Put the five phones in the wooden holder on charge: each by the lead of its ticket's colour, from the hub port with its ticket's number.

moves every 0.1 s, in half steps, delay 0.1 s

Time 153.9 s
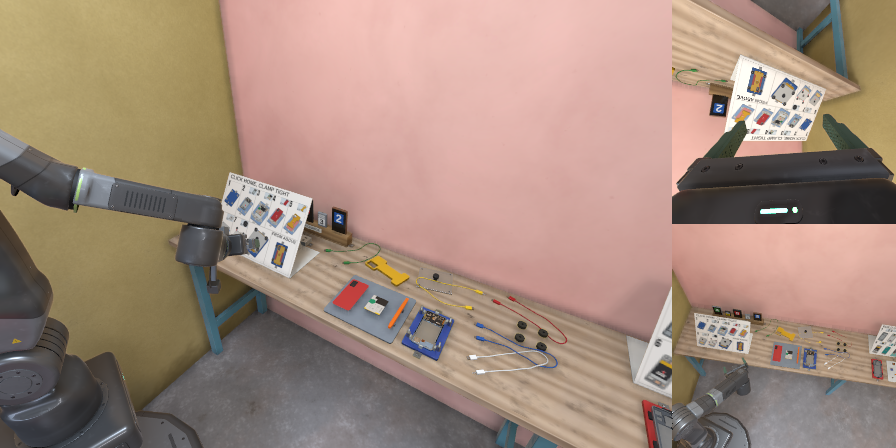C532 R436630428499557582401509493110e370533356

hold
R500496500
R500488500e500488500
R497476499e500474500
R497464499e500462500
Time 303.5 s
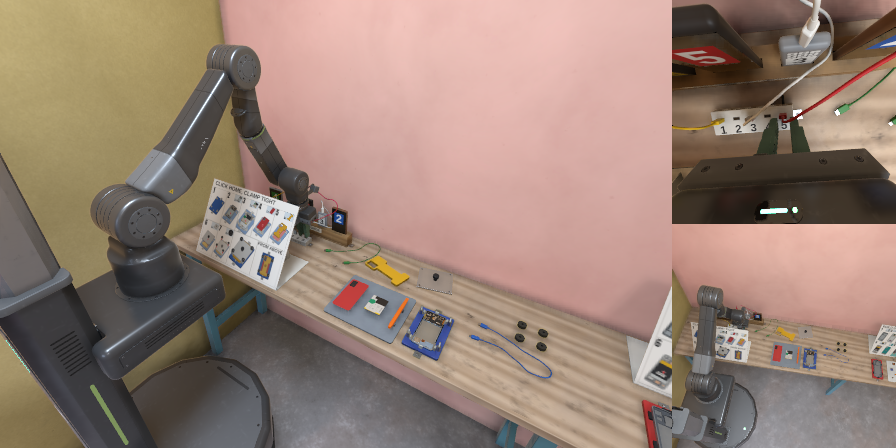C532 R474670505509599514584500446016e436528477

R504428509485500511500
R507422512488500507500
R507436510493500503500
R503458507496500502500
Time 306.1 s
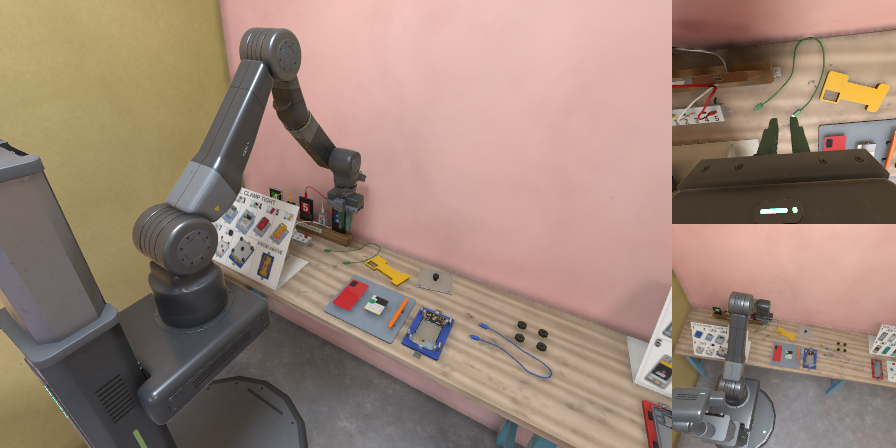C532 R510650485502600503584500446016e465518448

hold
R501500497499504503514
R502502495498510505500
R503506492498516510500
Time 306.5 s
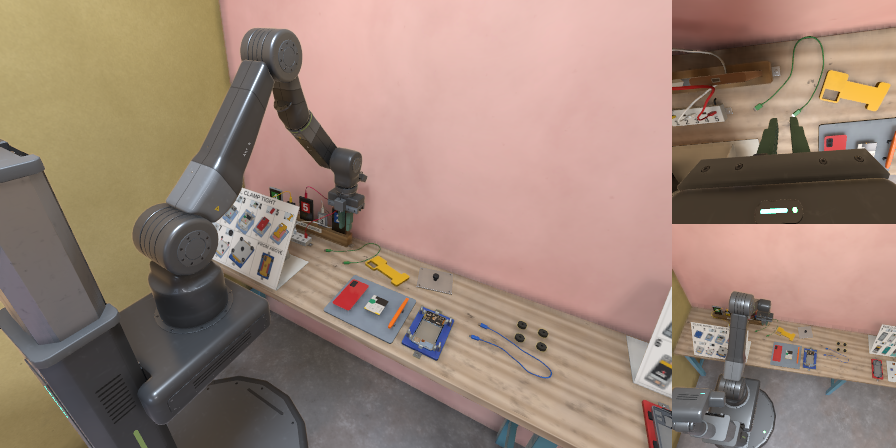C532 R510651485500600502583501444016e466518448

R504508489497522514500
R507510486496528517500
R507510486495530519500
R507512486494530520500
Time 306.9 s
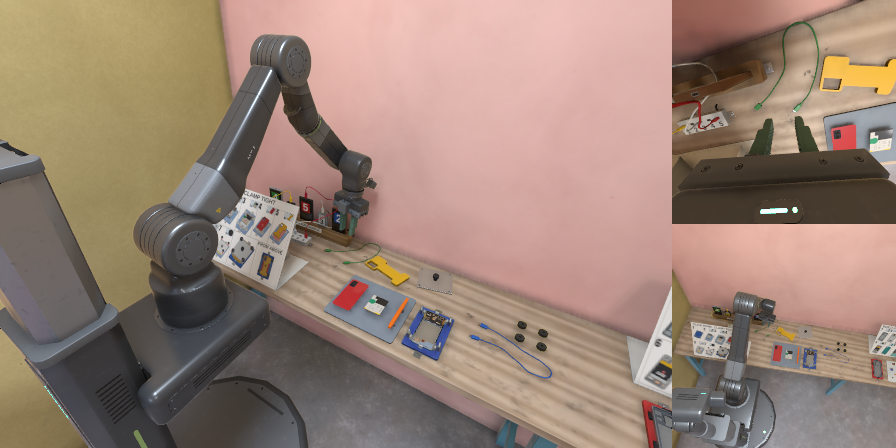C532 R512653482487599500569509428030e472522448

R507510486495530519500
R506510484495530519500
R507510486495528519500
R507512486496528521500
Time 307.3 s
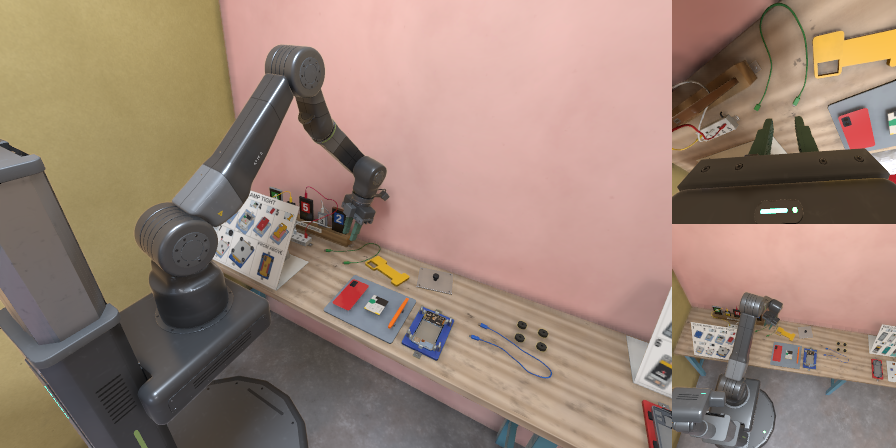C532 R513655480474597500551514415030e478526448

R507510486496528521500
R507510486494528522500
R507510486494528522500
R507512486496528521500
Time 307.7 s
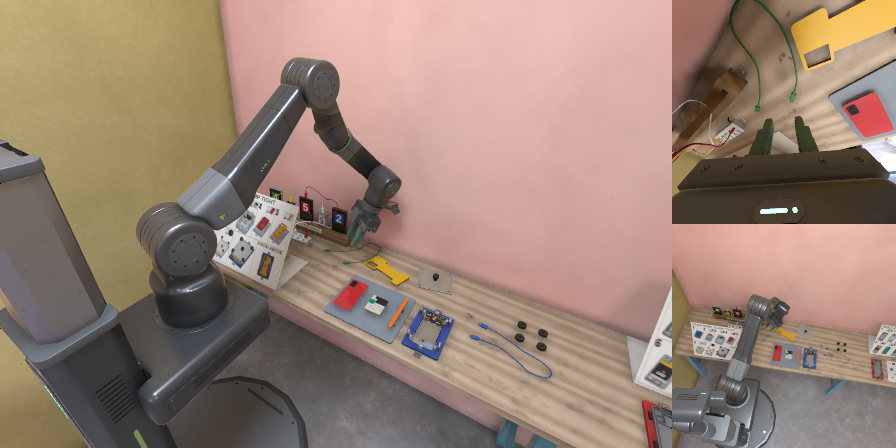C532 R516658477457590505526517405030e488533446

R507510486496528521500
R505510487494528522500
R506510489494528522500
R506510489497528523500
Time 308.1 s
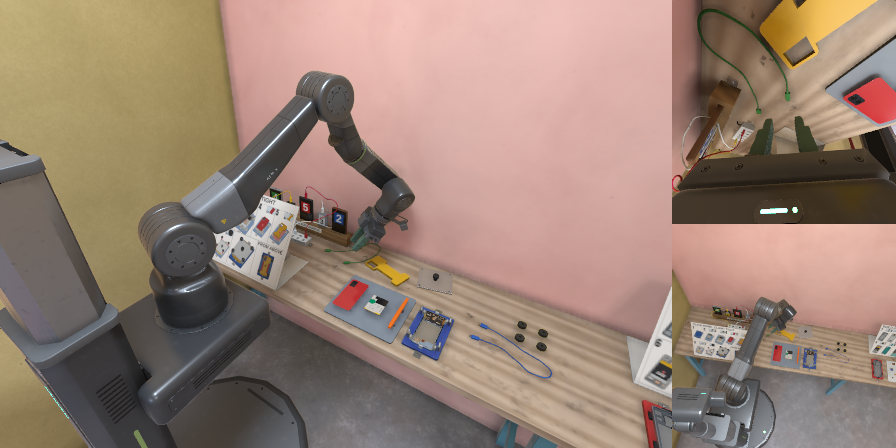C532 R517661474446583511505516401030e494538444

R506512489497528523500
R504512489495526524500
R501514493495526524500
R502514495495526524500
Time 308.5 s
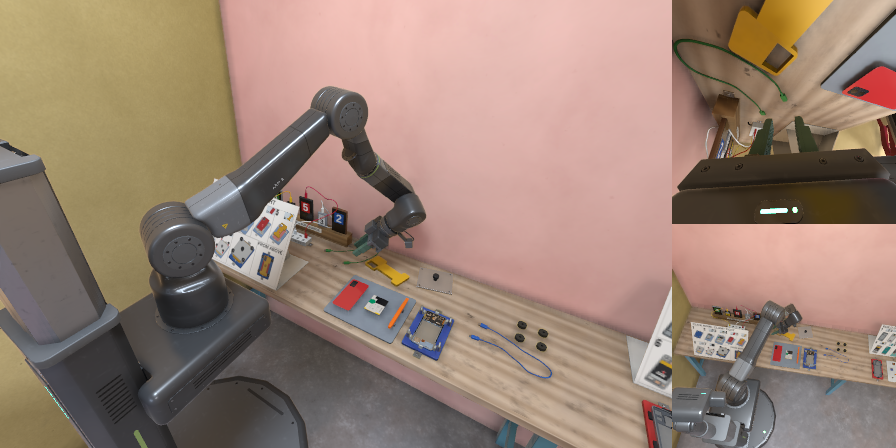C532 R519664472435573521482512402030e502546440

R500514496495526524500
R499514498497526523500
R497514499498522520500
R499510498497516514500
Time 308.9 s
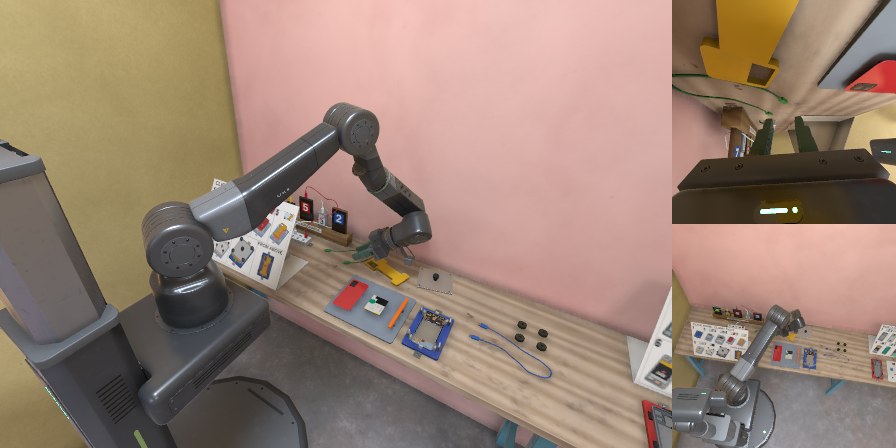C532 R519667472428561532462504408030e508553437

R498506501498510510500
hold
hold
hold
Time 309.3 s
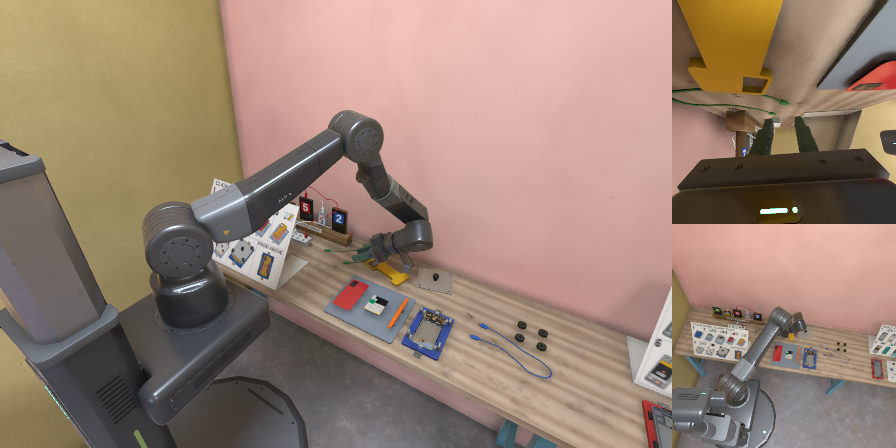C532 R519668472426557536456500410030e511557435

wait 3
R496500500
hold
R497498499
hold
R497498499
R493506503
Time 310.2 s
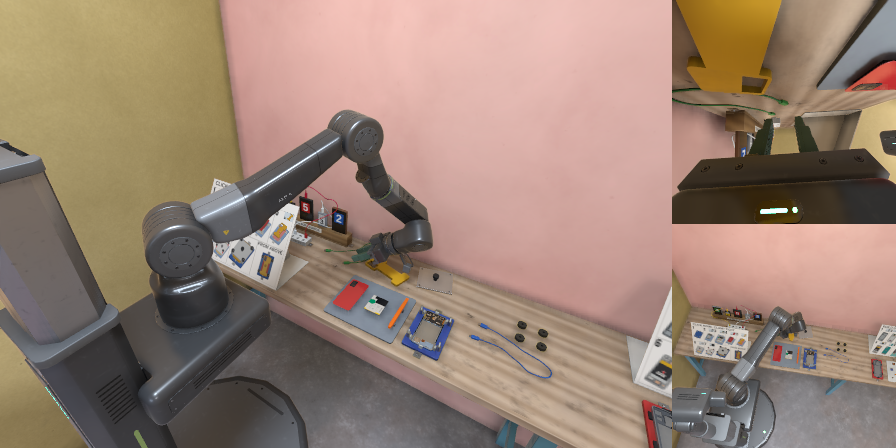C532 R519668472426557536456500410030e511557435

R488514507
R481522511
R475528513
R474530511
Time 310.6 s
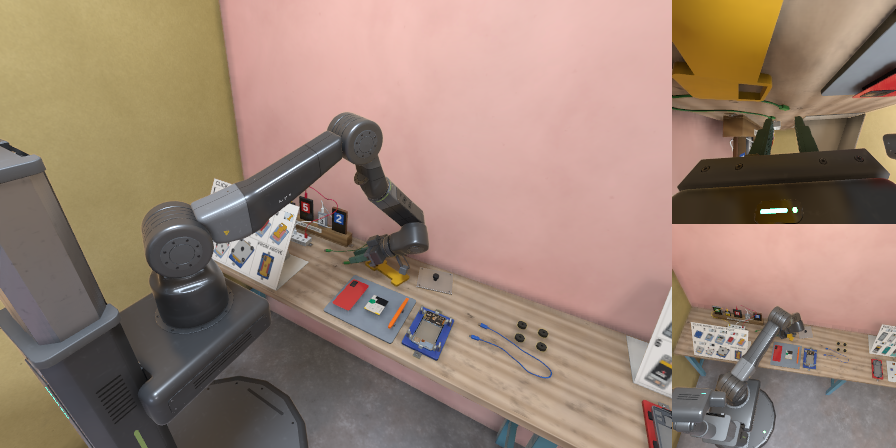C532 R516672474426557536456500410030e511559437

R478524510
R485518506
R489510505
hold
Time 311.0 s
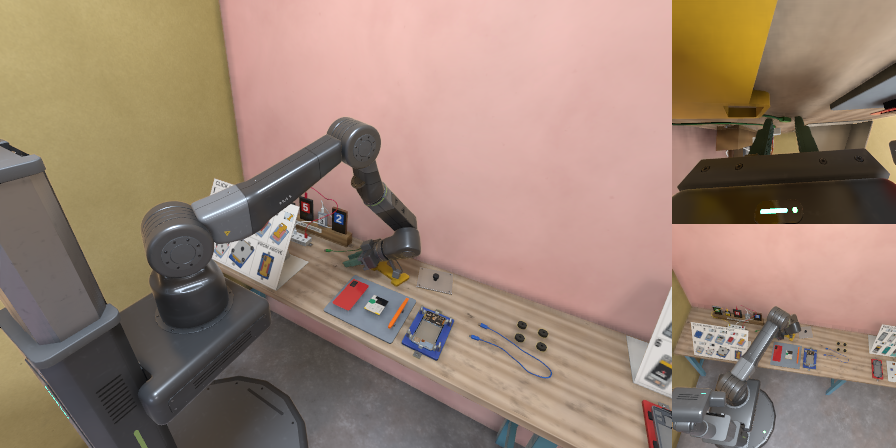C532 R512678475426557536456500410030e510562440

hold
R496502500500500500470
hold
hold
hold
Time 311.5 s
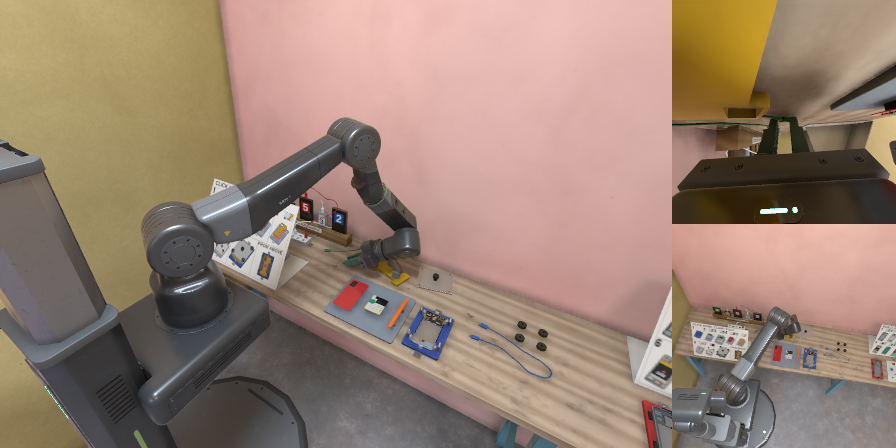C532 R512678475426557536456500410009e510563440

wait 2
R494500501
R494498501499500498510
R496496502499500498506
hold
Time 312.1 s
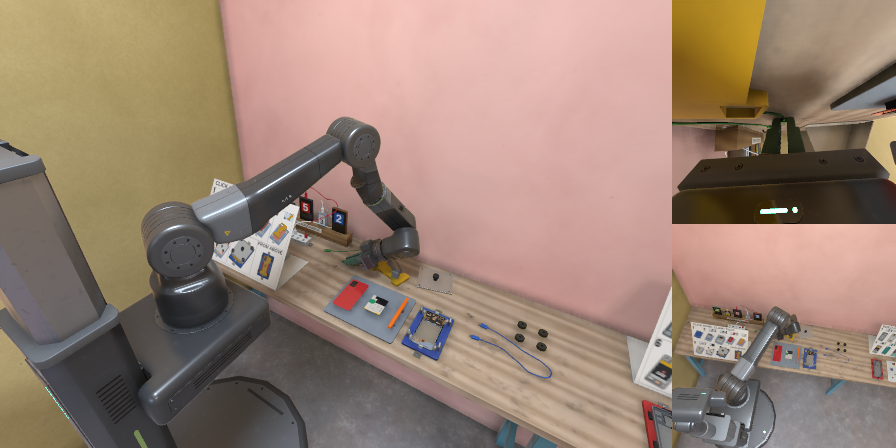C532 R512677476426557536456500410008e510562440

hold
hold
hold
R497498499
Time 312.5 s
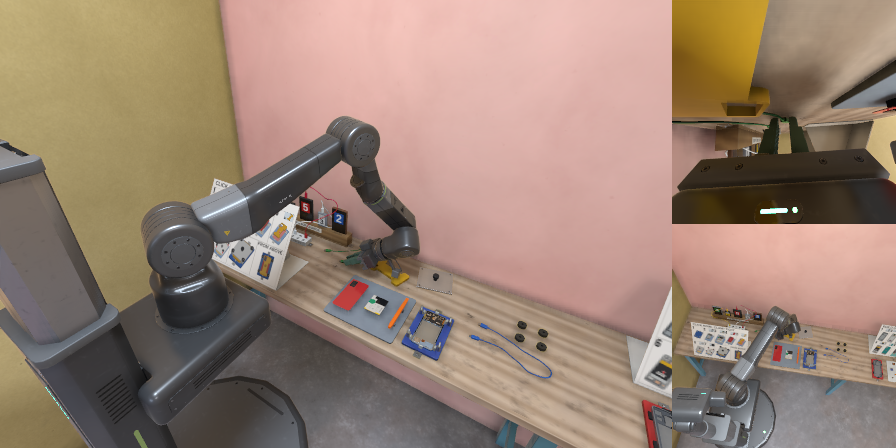C532 R512677476427558536456500410014e510562440

R494498501
R489500505
R491502504
R496504500
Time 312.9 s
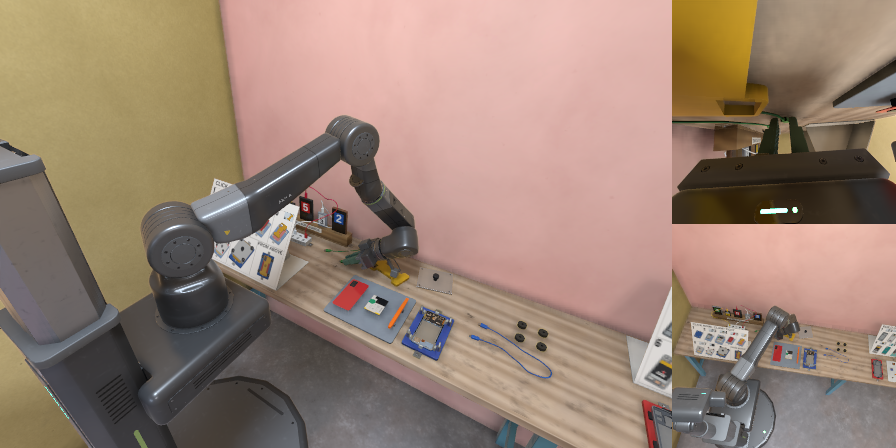C532 R511677476427558536456500410014e510561441

hold
hold
R497502499500500500486
hold
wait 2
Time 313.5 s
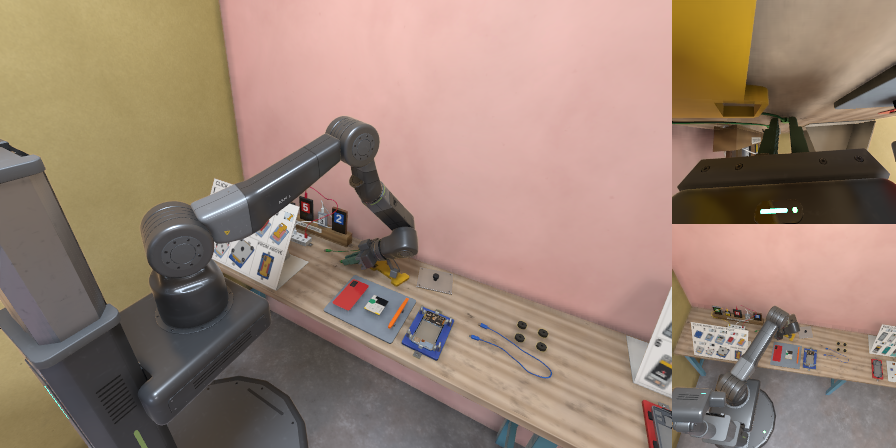C532 R511678476426557536456500410009e510562441

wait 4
R499498498
R499496498499500498515
hold
hold
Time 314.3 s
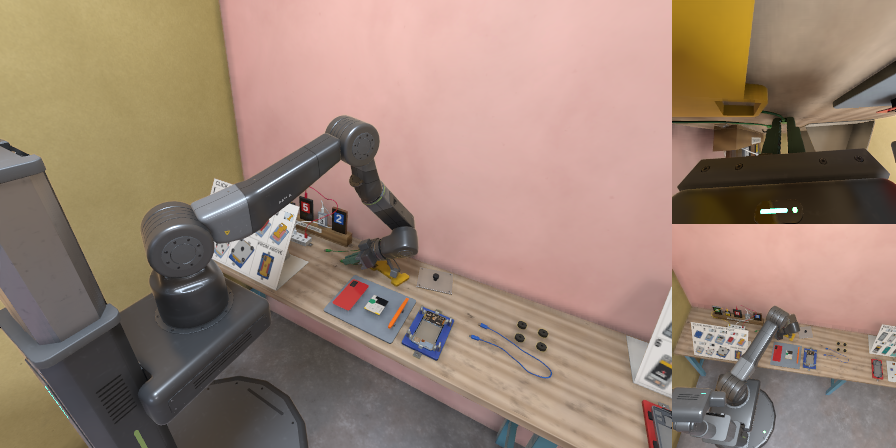C532 R511677476426558536456500410008e510562441

hold
hold
hold
hold
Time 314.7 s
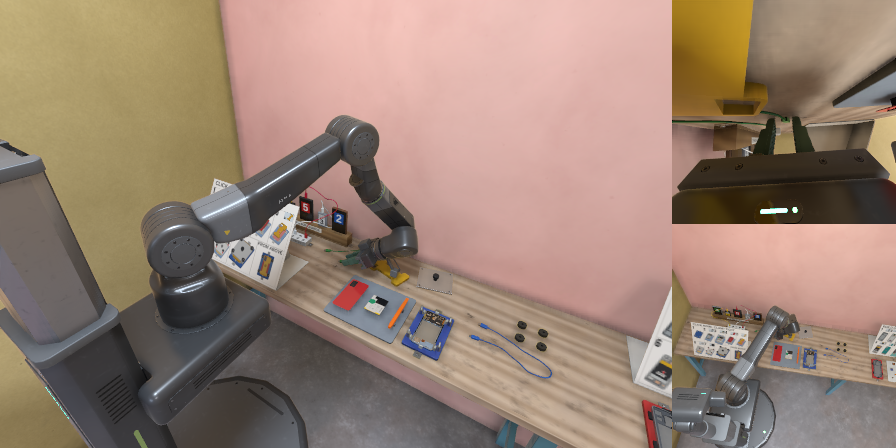C532 R511677476427558536456500410023e509561441

R494498502
R493498503
R490500502
R490502502
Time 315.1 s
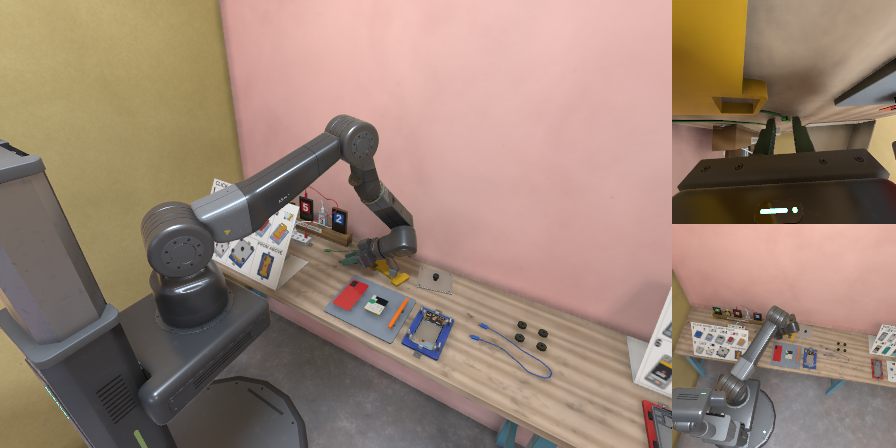C532 R510677477427558536456500410023e509561441

R493502503
R494502502
R494502502500500500477
hold
hold
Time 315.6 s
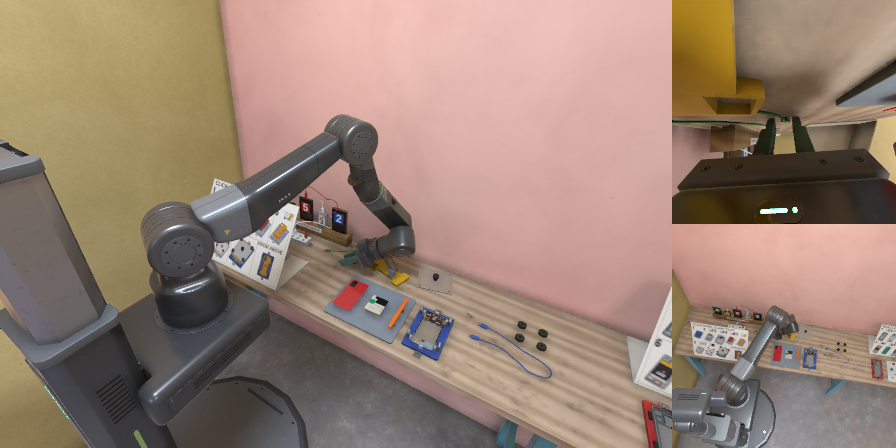C532 R509678477427558536456500410021e509561442

hold
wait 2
R496498500
R496496500500500500511
hold
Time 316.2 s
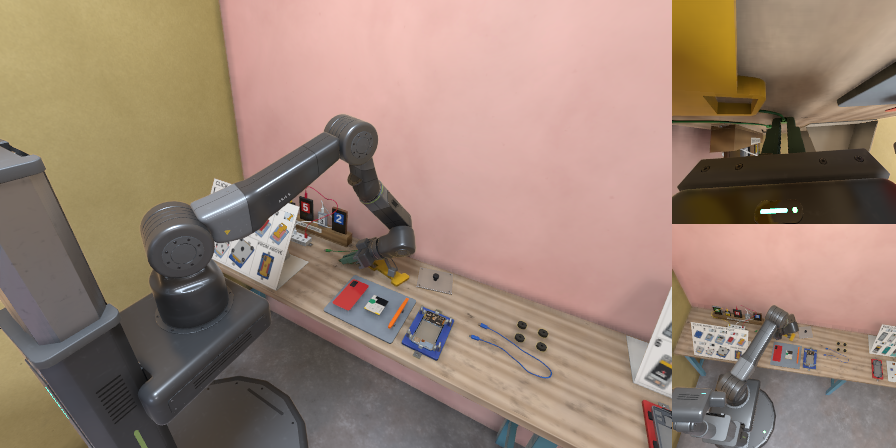C532 R509677477426558536456500410009e509561442

hold
hold
hold
hold
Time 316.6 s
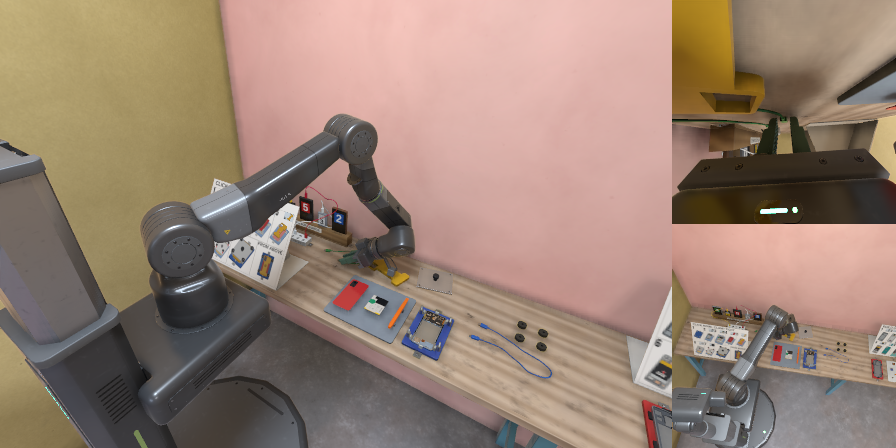C532 R509677477426557536456500410020e509561442

hold
hold
R496498500
R494498501
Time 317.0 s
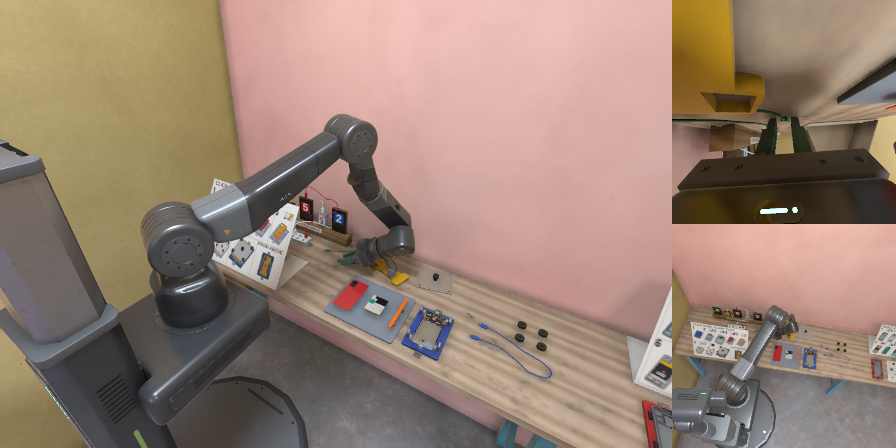C532 R509677477426557536456500410020e509561442

R493500503
R491502504
R492502501
R494502501
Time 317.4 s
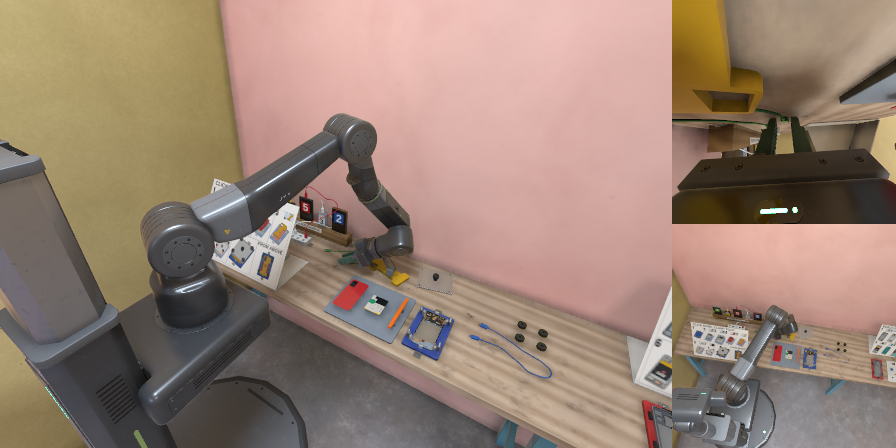C532 R507677478426557536456500410020e508561442

R496500500500500500481
hold
hold
hold
hold
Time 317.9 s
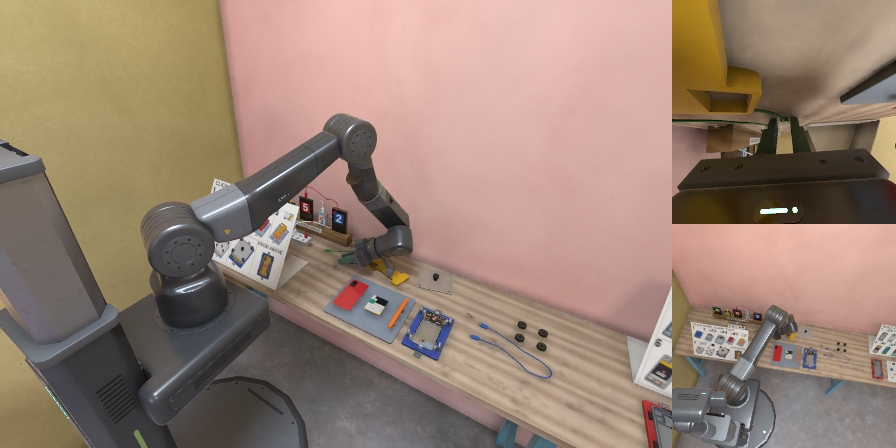C532 R507678478426557536456500410009e508561442

hold
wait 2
R496496502
R496490502501498497500
R496478502502496495500
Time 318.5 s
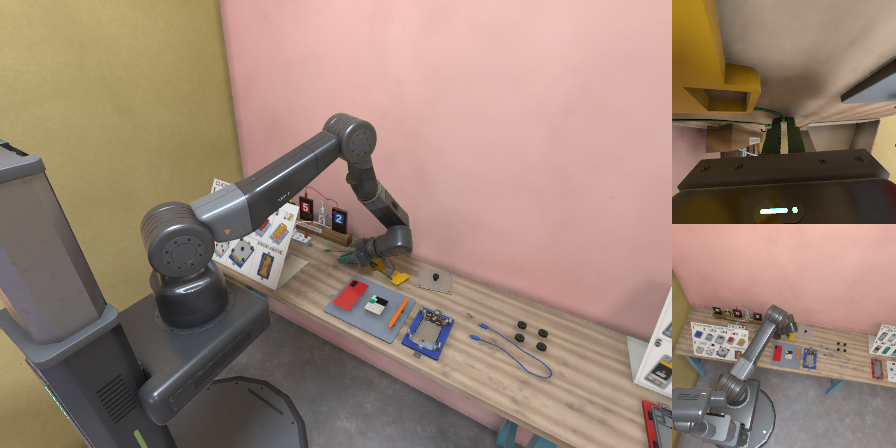C532 R507677478426557536456500410009e508561442

R498468501502496495500
R498458501501494493500
R496450502502492490500
R494442502504490489500
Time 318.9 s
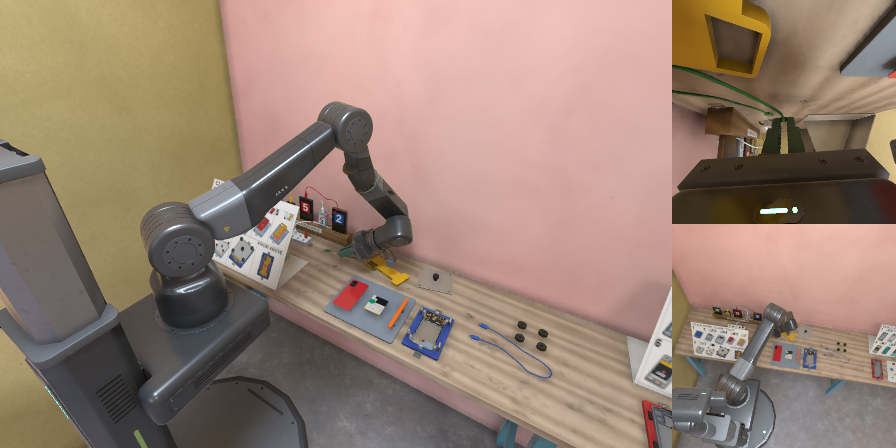C532 R507668479428561533461504408009e504551442

R494434502504490489500
R494422502505488487500
R494414502505486482500
R494406502507486482500
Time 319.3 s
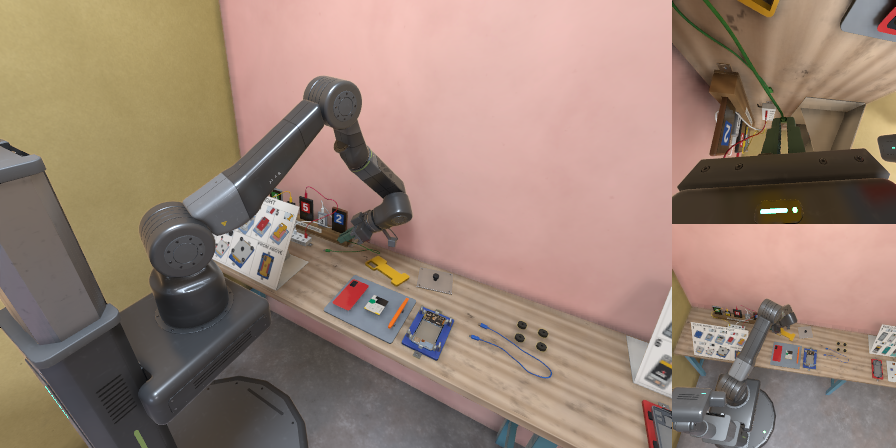C532 R506654479432566530469511406009e498540440

R493400503507484482500
R493396505506484480500
R492396506506484480500
R489396505506484480500
